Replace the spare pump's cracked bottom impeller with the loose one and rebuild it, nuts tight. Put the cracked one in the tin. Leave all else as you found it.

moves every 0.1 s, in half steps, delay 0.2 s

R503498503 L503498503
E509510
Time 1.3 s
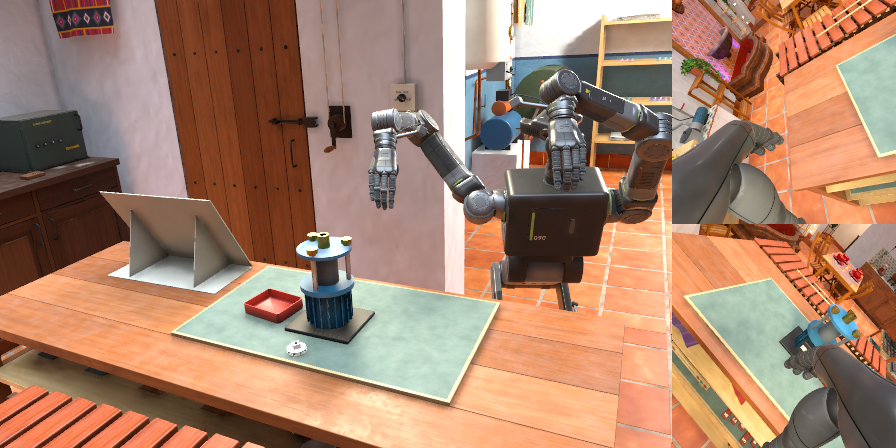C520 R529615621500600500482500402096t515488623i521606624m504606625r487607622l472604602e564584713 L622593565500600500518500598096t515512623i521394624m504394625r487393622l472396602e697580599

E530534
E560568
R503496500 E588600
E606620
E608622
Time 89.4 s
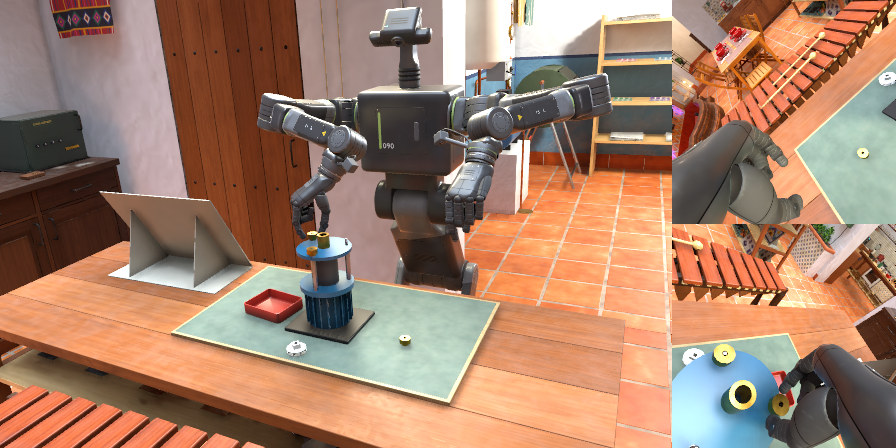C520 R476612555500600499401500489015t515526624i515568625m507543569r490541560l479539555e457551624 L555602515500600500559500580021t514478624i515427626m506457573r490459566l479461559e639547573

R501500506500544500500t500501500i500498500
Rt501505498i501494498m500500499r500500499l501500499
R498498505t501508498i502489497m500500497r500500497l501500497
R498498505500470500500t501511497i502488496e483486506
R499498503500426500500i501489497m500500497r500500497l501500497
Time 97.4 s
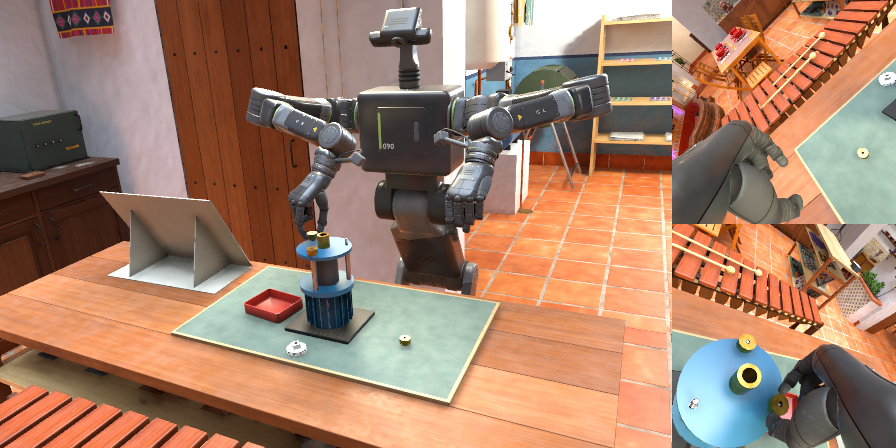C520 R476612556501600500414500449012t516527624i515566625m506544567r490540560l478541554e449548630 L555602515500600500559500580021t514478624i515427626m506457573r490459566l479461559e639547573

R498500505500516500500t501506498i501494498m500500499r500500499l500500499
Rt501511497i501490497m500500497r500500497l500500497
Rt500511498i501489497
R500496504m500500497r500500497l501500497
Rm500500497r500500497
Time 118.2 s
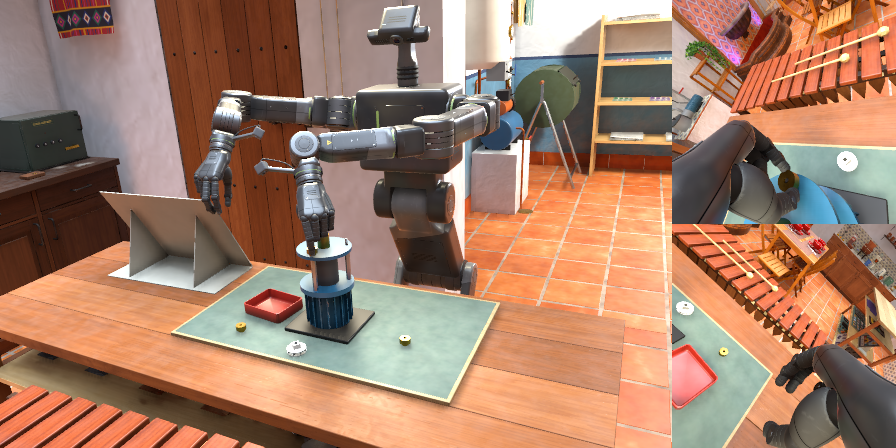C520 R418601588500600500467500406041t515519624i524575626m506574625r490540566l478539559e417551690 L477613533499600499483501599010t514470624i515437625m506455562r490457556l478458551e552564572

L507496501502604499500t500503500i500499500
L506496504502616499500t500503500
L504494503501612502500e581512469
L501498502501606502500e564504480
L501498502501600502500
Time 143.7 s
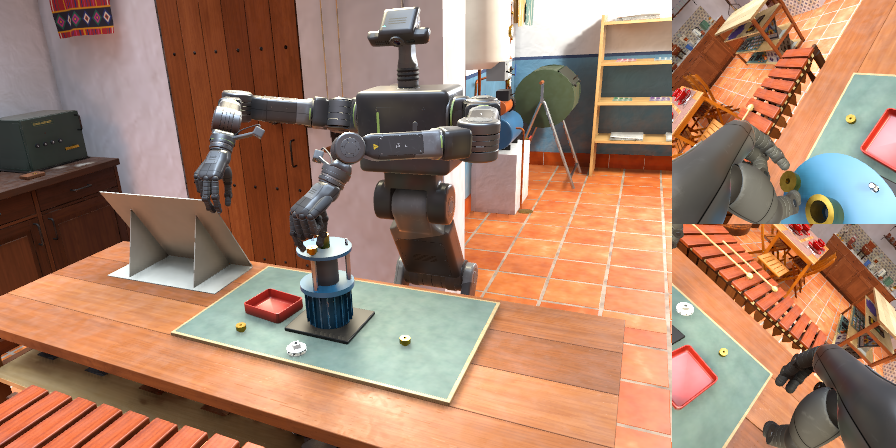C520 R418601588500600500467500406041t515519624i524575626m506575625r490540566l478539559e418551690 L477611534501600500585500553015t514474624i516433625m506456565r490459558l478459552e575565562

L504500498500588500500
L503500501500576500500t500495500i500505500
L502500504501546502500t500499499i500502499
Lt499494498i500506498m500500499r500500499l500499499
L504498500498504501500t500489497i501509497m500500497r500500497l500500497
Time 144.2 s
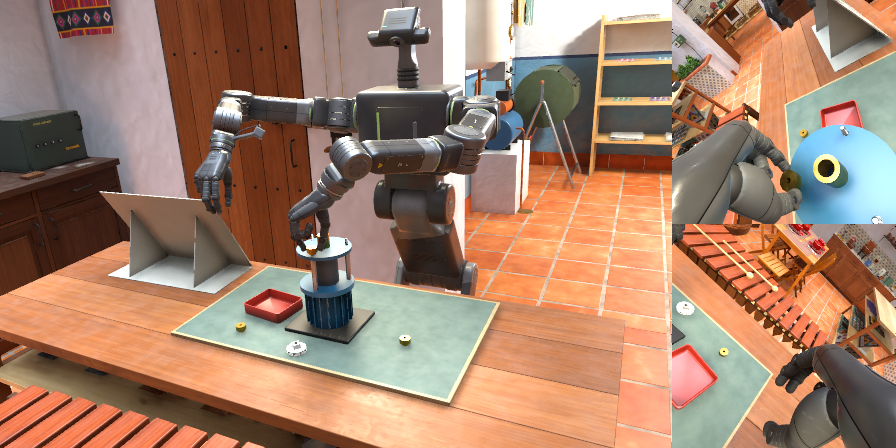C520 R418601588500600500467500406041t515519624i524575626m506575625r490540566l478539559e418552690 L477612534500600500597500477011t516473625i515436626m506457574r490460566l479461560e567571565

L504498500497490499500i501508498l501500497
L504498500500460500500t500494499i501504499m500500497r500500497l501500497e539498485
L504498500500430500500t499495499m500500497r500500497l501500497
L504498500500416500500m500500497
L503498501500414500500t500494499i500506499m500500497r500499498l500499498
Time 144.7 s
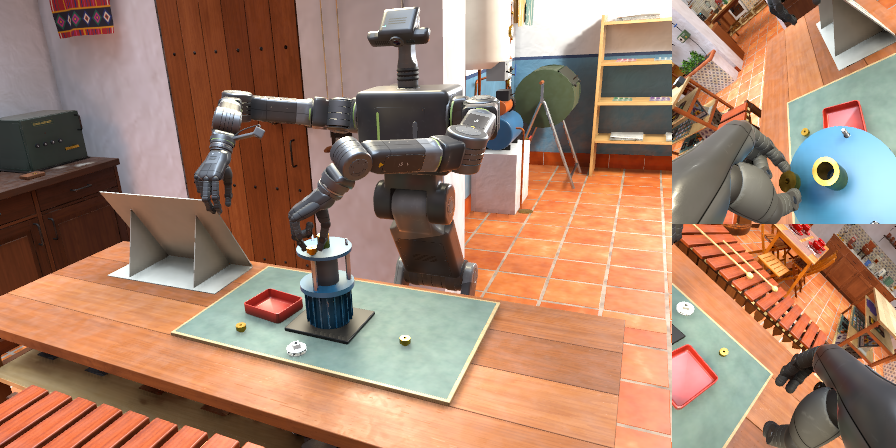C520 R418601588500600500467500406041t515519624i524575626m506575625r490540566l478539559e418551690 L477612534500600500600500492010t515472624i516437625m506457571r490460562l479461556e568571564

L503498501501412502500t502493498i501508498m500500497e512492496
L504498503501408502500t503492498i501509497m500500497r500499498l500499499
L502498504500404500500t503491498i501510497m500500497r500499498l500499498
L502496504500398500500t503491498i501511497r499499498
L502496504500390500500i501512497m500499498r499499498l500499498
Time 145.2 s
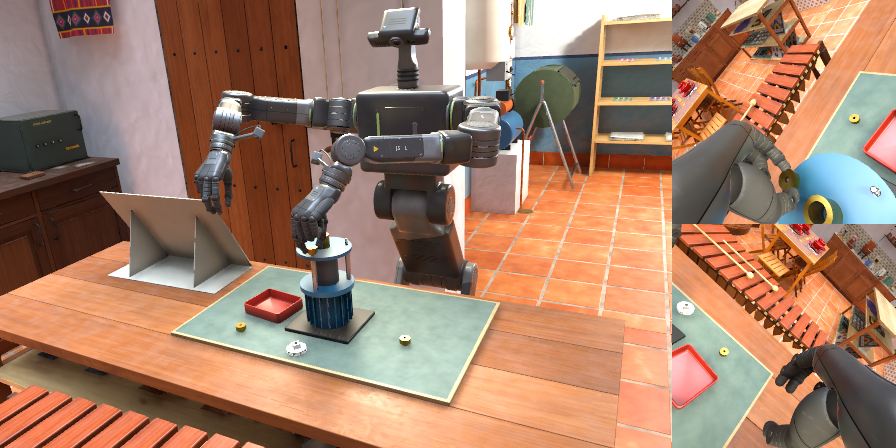C520 R418602588500600500467500406041t515519624i524575626m506575625r490540566l478539559e418552690 L477612534500600501577500564009t514470624i516436625m507456566r491459559l479460554e575568562

L503498501500384500500
L501498502499382498500m500499498r500499498l500499499
L502496504499402498500t501494499i501506499m500500499r500499499
L503498505499446498500t500499500i500499500m500501501r500500501l500500501
L504498504502502499500t501500500i500499500
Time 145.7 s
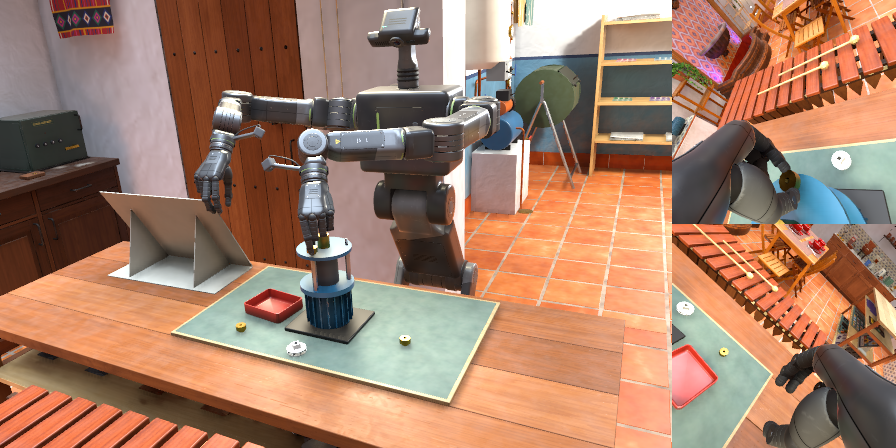C520 R418601588500600500467500406041t515519624i524575626m506574625r490540566l478539559e418552690 L477612533499600500490500600009t514471624i515437625m507455563r490458556l478458551e557565569

L506496504502556499500t501502500i500499500e554494469
L505494502502590499500t500503500i500499500
L505494502500606500500t500503500i500498500
L504496503500608500500t500503499i500498499
L502498504501608502500t500501500m500500501r500501501l501501500e571512476
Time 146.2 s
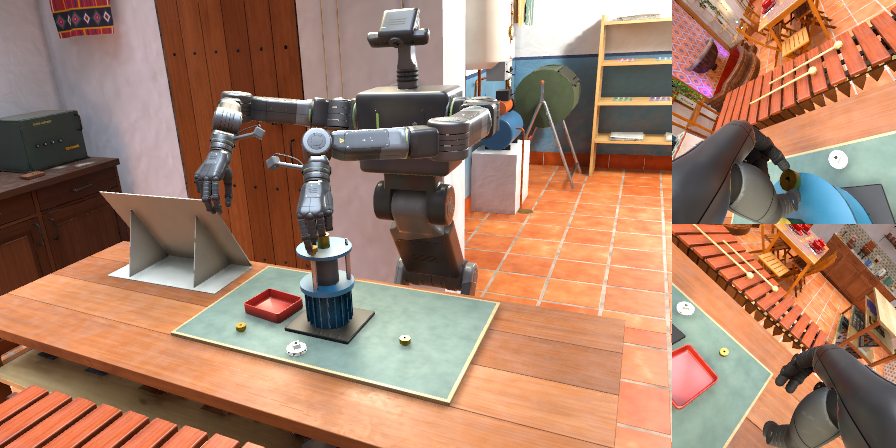C520 R419601588500600500467500406041t515519624i524575626m506575625r490540566l478539559e418552689 L477611534500600500520500598013t514473624i515433626m507456564r490458558l478459553e560565568

L501500502503604501500t501496501i501506500m500500510r500502508l501502507
L502500499501598502500t501497501i500504500e530512492
L502502499501586502500t501496500i500505500
L502498499499554503500
L501498502501524502500t500494498i501506498m499500499r500499500l500500499
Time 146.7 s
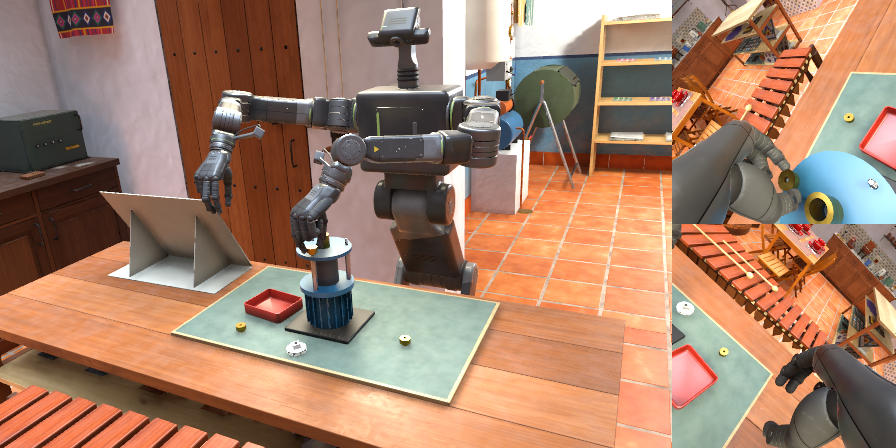C520 R418601588500600500467500406041t515519624i524575626m506575625r490540566l478539559e418552690 L477612534501600500589499545011t515472625i515435626m507457573r490460565l479461559e575568562

Lt500489497i501510497m500500497r500500497l500500497
Lt500488497i501511497
L504496503m500500497r500500497l501500497
Lm500500497r500500497l501499498
Li502510497m500500497l501499498
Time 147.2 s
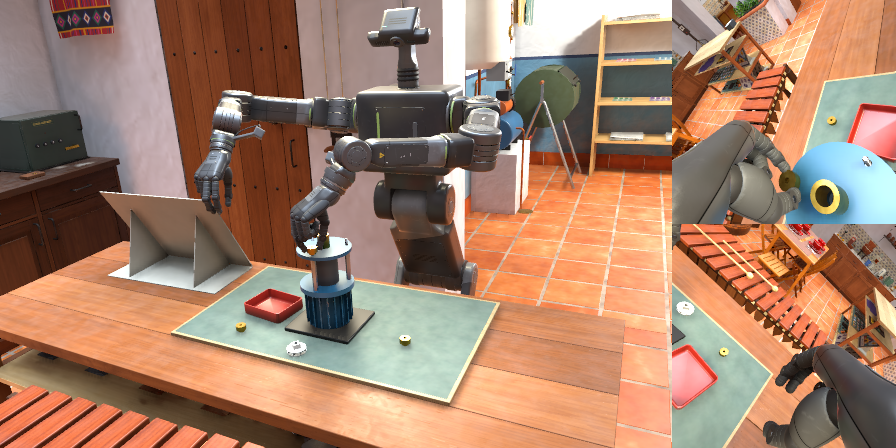C520 R418601588500600500467500406041t515519624i524575626m506574625r490540566l478539559e418552690 L477612534500600500596500529009t515471624i515437625m507456571r490460563l479461557e575570562

L503498501500480500500m500500497r500500497l500500498
L503498501500446500500
L504498503500420500500m500500497r500499497l500500498
L504498503500404500500
L503498501500398500500t503489497m500500497r500499498l500499498
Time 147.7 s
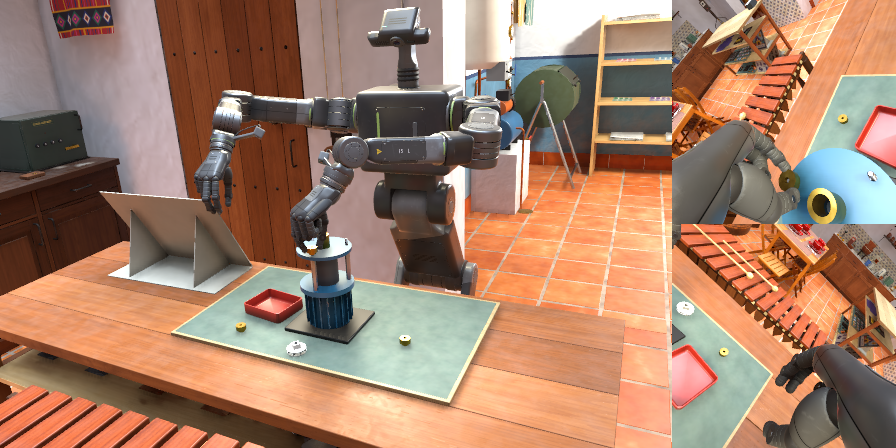C520 R418601588500600500467500406041t515519624i524575626m506575625r490540566l478539559e418552690 L477612534500600500586500551009t514470624i516437625m507456567r490460559l479460554e576568562

L503498501500394500500
L503496501500392500500
L503496501499392498500m500499498r500499499l500499499
L504498503499402498500t502493498i501507498m500499499
L504498504499438498500t500498500i500502500m500500501
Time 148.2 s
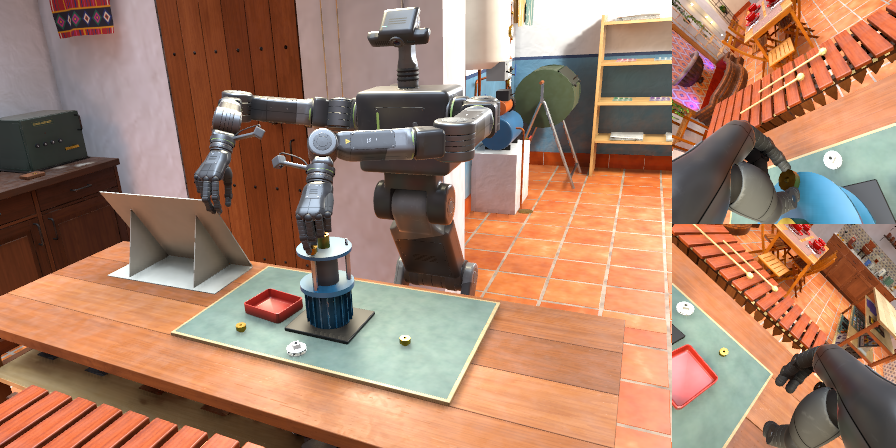C520 R418601588500600500467500406041t515519624i524575626m506575625r490540566l478539559e418552690 L477612534499600501513499599008t514470624i516437625m507456564r490459557l478459552e563565566

L504496504500486500500t500501500i500499500m500501501r500501501l500501501
L505496502502546499500t500502500i500499500e541492475
L504496500502592499500t500502500i500499500
L507496501500614500500t500503500i500499500
L504494503501616502500t500503500i500497500e594510465
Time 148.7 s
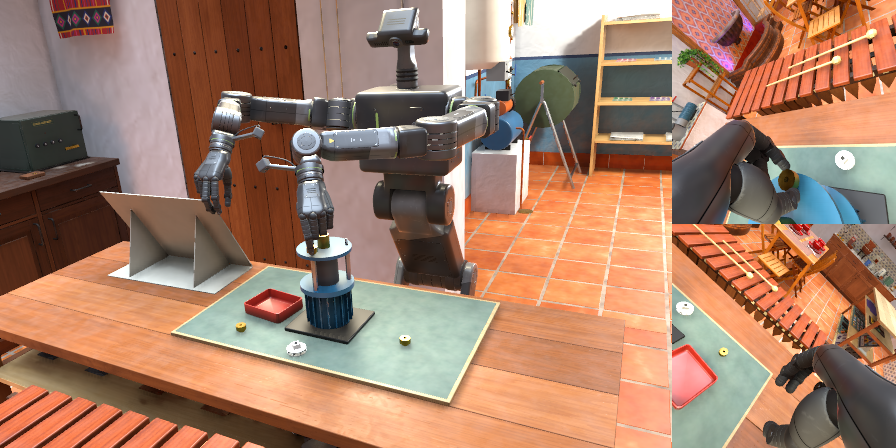C520 R418602588500600500467500406041t515519624i524575626m506575625r490540566l478539559e418552690 L477612534500600500498500600011t514471624i516434626m507456564r490459557l478459552e554564571

Re499502498 L504496503501612502500
L501496502501604502500m500500501e553506485
L501500502501596502500m500500505r500500503l501501502
L500496500501590502500t501501500m500500506r500501504l501501505
L502500499501588502500t501497500i499504499m499500509r500500508l501501507
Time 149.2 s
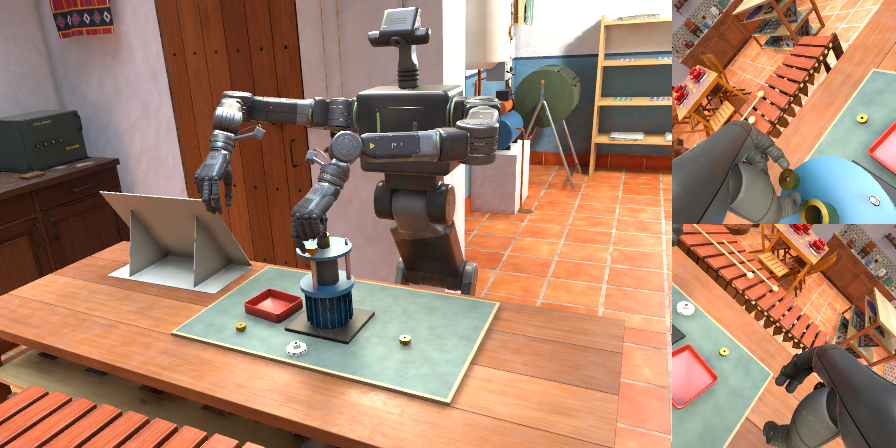C520 R418602588500600500467500406041t515519624i524575626m506575625r490540566l478539559e418552690 L477611534501600500581499559016t514474624i516431626m507456564r490459558l478460552e574566562

L503500501501590502500t501495500i500506499
L504502500501590502500m500500504
L503500501499576503500t500496500i500504500
L501500502499542503500t499500500i499500500
Lt499495499i500504499m500500499r500500499
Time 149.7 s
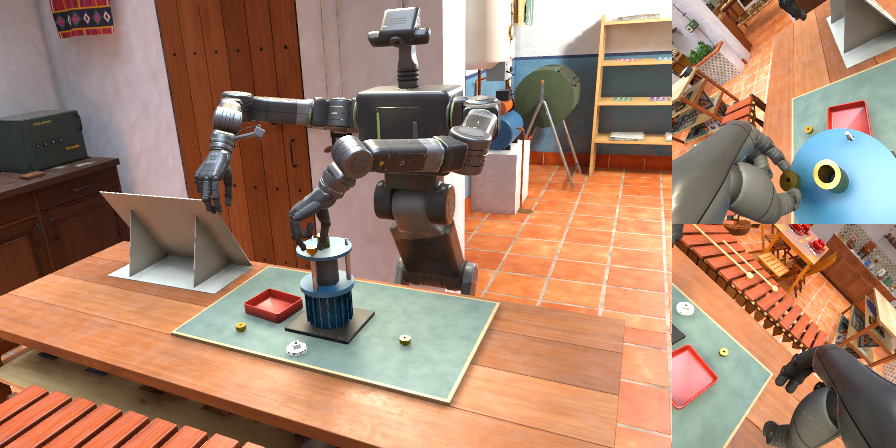C520 R418601588500600500467500406041t515519624i524575626m506575625r490540566l478539559e418552690 L477611534500600501599500485011t516472624i516435625m506457574r490460566l479461559e569571564

Lt500490497i501507498m500500497r500500497l500500497
L504498500499484498500t500488496i501509497
L504498500499450498500m500500497r500500497l501500497e549494482
L504498500500422500500t500491498i501507498m500500497r500500497l501499498
L505498502499412503500t501493499i501504499m500500497l501499498
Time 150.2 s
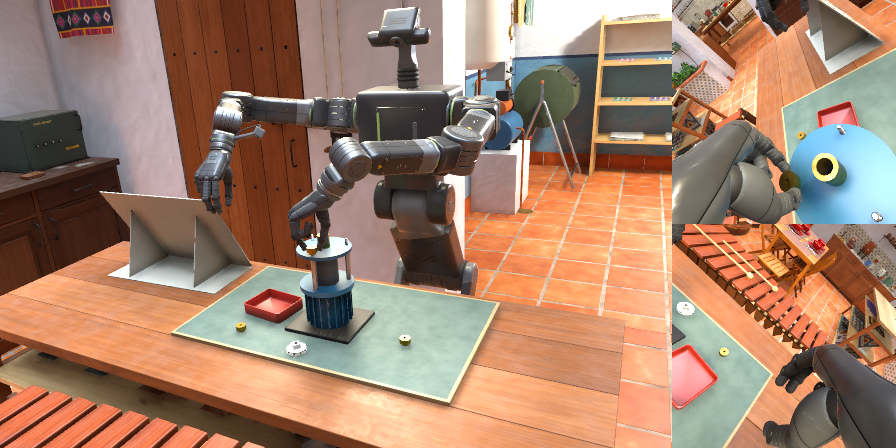C520 R418601588500600500467500406041t515519624i524575626m506575625r490540566l478539559e418552690 L477612534500600500598500481009t516471624i515437625m507457571r491460563l479461557e565571566

L504498503498412501500t502492499i501506499m500500497r499500497l500500498
L503498501500412500500t502492498i501508498m500500497r499500497l500500498e506484499
L501498502501408502500t502491498i501510497m500500497l500500498
L501498502501404502500t502490498i501511497m500500497r500499498l500499498
L501498502500396500500m500500497r500499498
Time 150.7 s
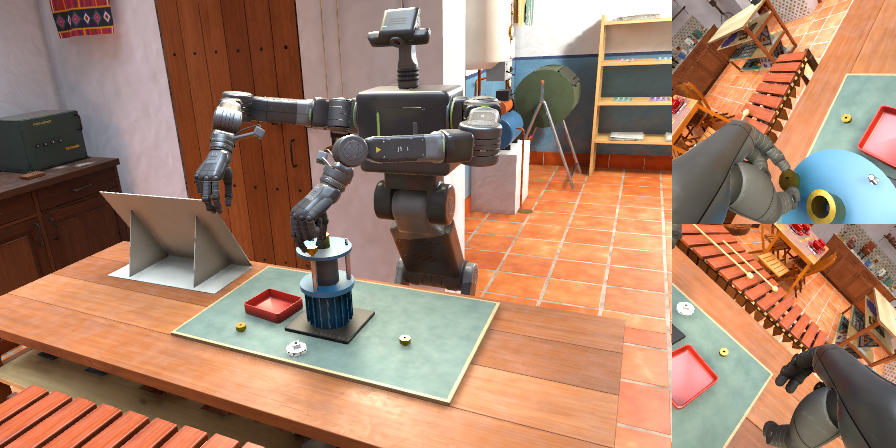C520 R418601588500600500467500406041t515519624i524575626m506575625r490540566l478539559e418552690 L477612534500600500584500554009t515470624i516436625m507456567r490460559l479460554e576567562

L503498501502388499500t503490497m500499498l500499499e416482528
L504498503500382500500r500499499l500499499
L504498503499382498500
L504496503499416498500
L504496504502458499500t502490498m500499499r500499499
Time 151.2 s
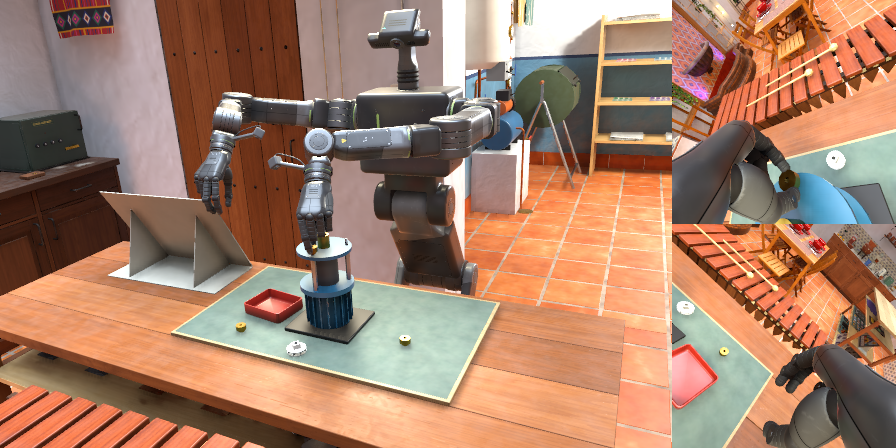C520 R418602588500600500467500406041t515519624i524575626m506575625r490540566l478539559e418553690 L477612534499600500504500600009t515470624i515436625m507456563r490459557l478459552e561564567

hold
L504494503
hold
L502492504
hold
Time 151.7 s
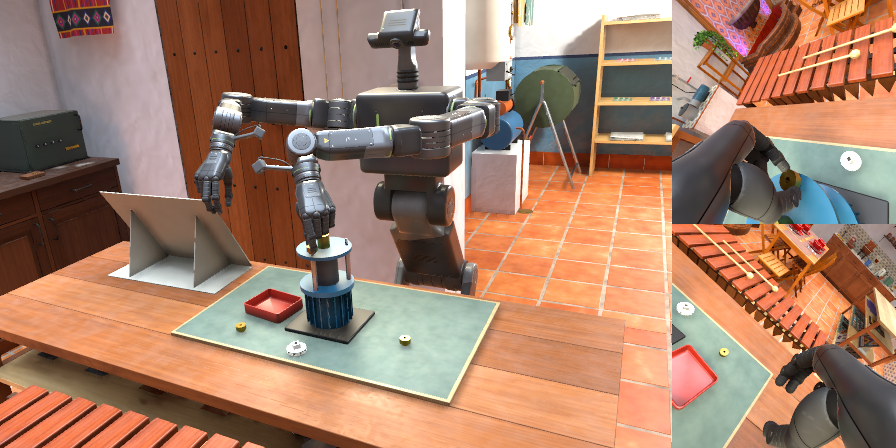C520 R418601588500600500467500406041t515519624i524575626m506575625r490540566l478539559e418553689 L477611533500600500476500597010t516470624i515436625m507455562r490458556l478458551e550564574

hold
hold
L504482503
L504466503e497480504
L513454505500504500500e511472495
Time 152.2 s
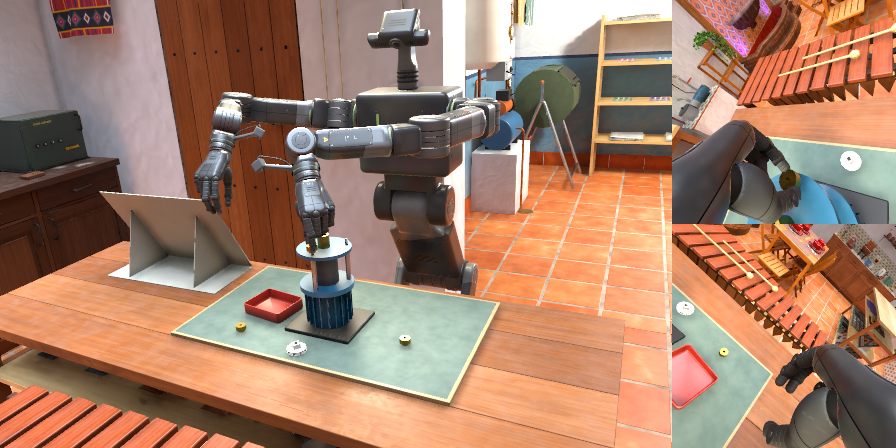C520 R418601588500600500467500406041t515519624i524575626m506575625r490540566l478539559e418553690 L477611534500600500476500597009t516470624i515436625m507455562r490458556l478458551e550563574

R504498500 L528452506500512500500e535472480
R515500495501498502500 L549470509500522500500e569482464
R530498485 L564486513500530500500e588492457
R549496473500496500500 L574498515500536500500
R564500462500494500500 L577502516500538500500
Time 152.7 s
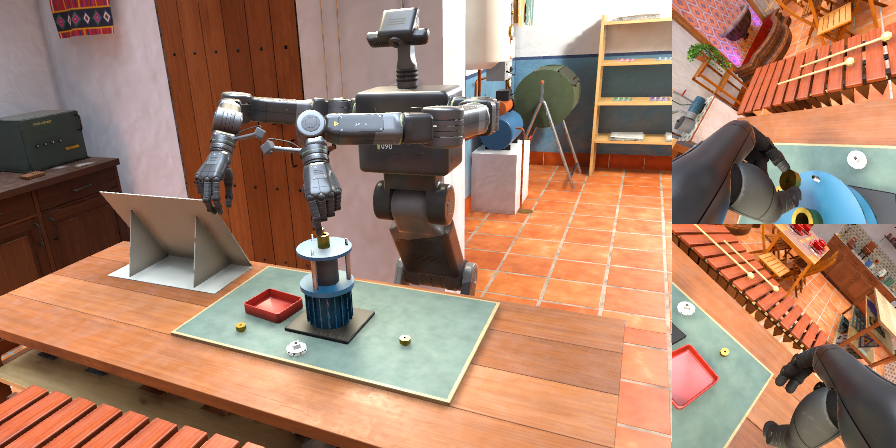C520 R419602587500600500467500405041t515519624i524575626m506575625r490540566l478539559e418552689 L483602535500600500487500599009t516470624i515436625m507455562r490458556l478458551e557558570

R577502453500492500500 L576506518502538499500
R588500448500490500500 L574504519502538499500
R592500448500490500500 L573504517502538499500
R592500448500492500500e527486424 L571508516500538500500
R591500446500492500500e532484424 L568514515501536502500
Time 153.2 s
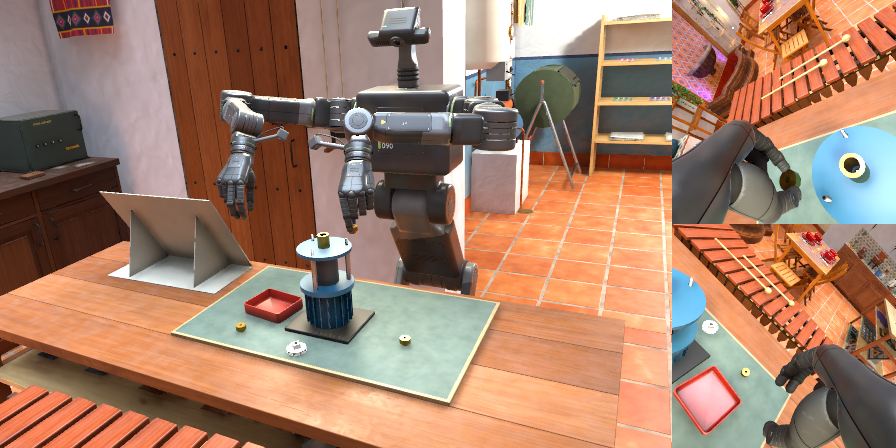C520 R437602575500600500474500404041t515519624i524575626m506575625r490540566l478539559e420550676 L502603539500600500520500598009t516470624i515436625m507455562r490458556l478458551e584559560

R593500445498492501500e537486421 L563524515501536502500
R593502445498490501500 L561536515502532499500
R593502445500490500500 L558554514502526499500
R590502447499492498500 L553574512500522500500e568532515
R589500449497492499500 L548590512500522500500e563540518
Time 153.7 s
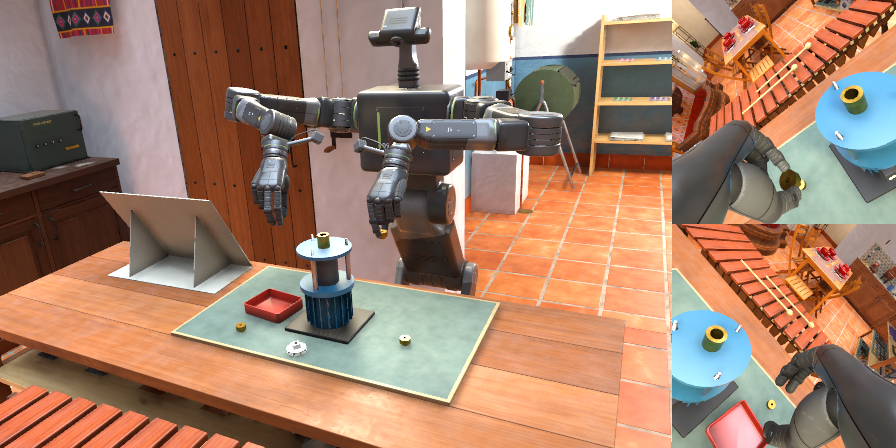C520 R460603560500600500481500402041t515519624i524575626m506575625r490540566l478539559e427547657 L518610542500600500549500587009t516470624i515436625m507455562r490458556l478458551e608564560

R582502453498492501500 L546602513500522500500e554542520
R571500458500492500500 L544602512500520500500e548542521
R552502470 L542604513500520500500e546540522
R533498481497496499500 L539602512500520500500e537540522
R515498495 L529596510500516500500e524536517
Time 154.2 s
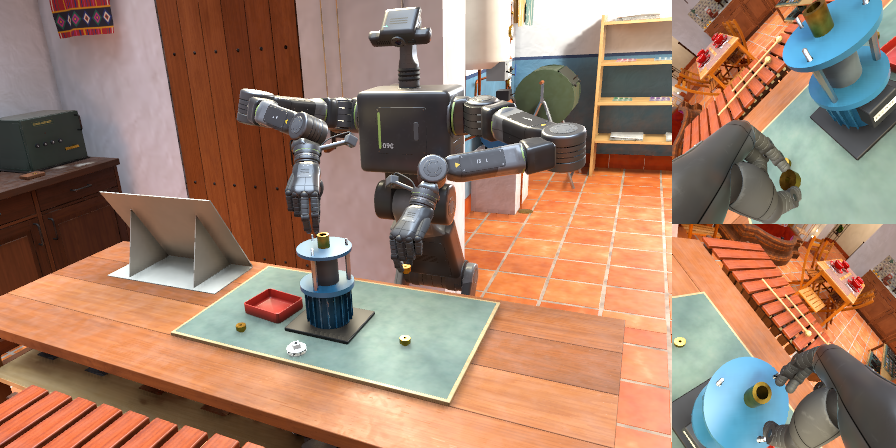C520 R479604548500600501488501401041t515519624i524575626m506575625r490540566l478539559e440548639 L529631544500600500563500577009t516470624i515436625m507455562r490458556l478458551e624573564

R504496500 L518584509500510500500e510532511
R499498503500500500500 L507572505t500491497
L502560504
L498540501
L499524503
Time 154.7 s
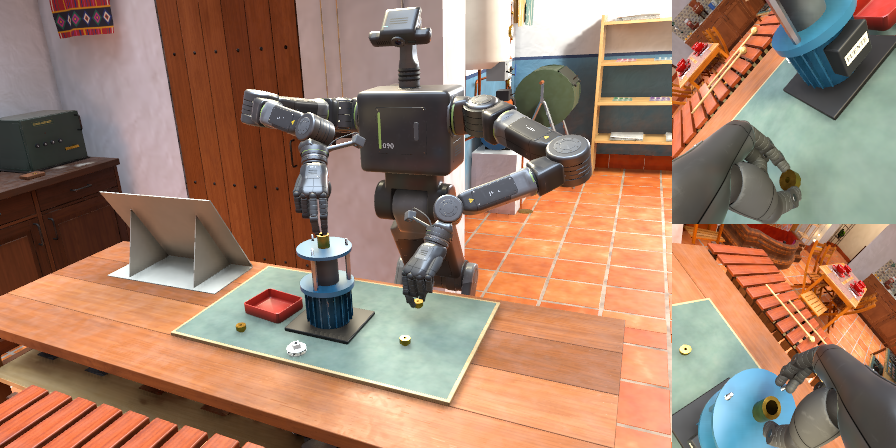C520 R484604545500600500489500401041t515519624i524575626m506575625r490540566l478539559e443548636 L536657545500600500572499569010t516470624i515436625m507455562r490458556l478458551e629583568

L499510503
hold
hold
hold
hold
hold
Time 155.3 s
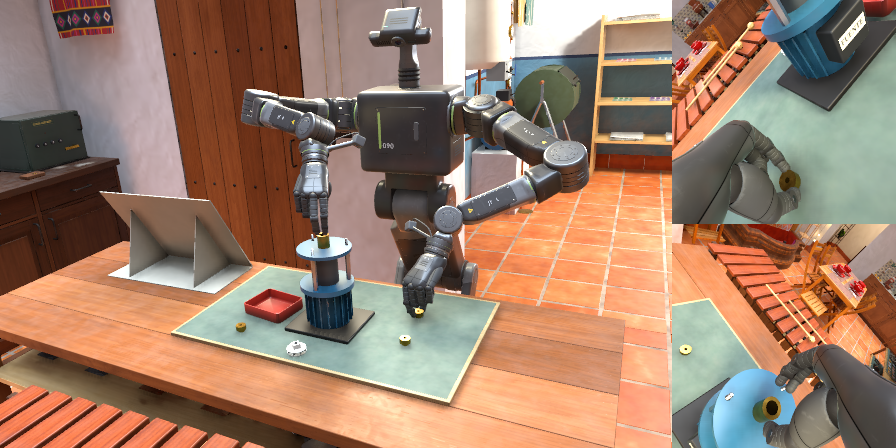C520 R484604545500600500489500401041t515519624i524575626m506575625r490540566l478539559e443548636 L536662545500600500572500570010t515471624i515437625m507455562r490458556l478458551e628586568

R496498504 L496498502
hold
hold
hold
R500512504 Lt502487497i502513496m500500501
R501526506 Lt503480494i504520493
